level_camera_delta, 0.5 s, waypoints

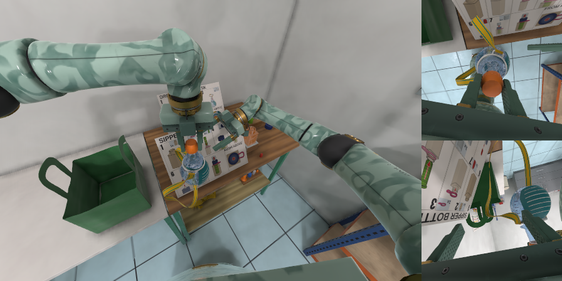R -4 374 387, -82 41 -39, 43 0 -90, 100. L -53 283 262, -1 100 -1, 99 1 11, 35. Base. Camera 1461, 0 71 71, 100 0 0

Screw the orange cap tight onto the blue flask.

R500500500 L500500499500500500491 B478525512
